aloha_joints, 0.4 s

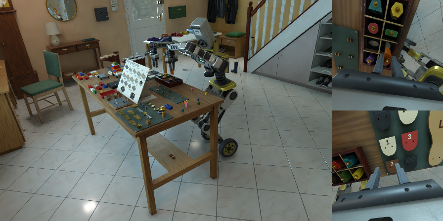R joints 122 70 -108 94 -78 102 12, 421 -400 921, -1 0 -100, 19 -98 0, 42. L joints 125 -15 -102 74 -51 82 3, 338 -154 930, 0 0 -100, -98 -19 0, 21. Torso joints 254. Base. Camera 1158 1874 1609, -30 -84 -45, -92 37 -8
[2.185, -0.257, -1.776, 1.289, -0.890, 1.427, 0.055, 0.19, 2.136, 1.214, -1.888, 1.635, -1.360, 1.777, 0.216, 0.38, 0.254, 0.000, 0.000, 0.000]

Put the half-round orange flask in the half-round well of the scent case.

[2.107, -0.270, -1.851, 1.375, -0.967, 1.297, 0.101, 0.00, 2.136, 1.215, -1.888, 1.635, -1.360, 1.777, 0.217, 0.38, 0.255, 0.000, 0.000, 0.000]
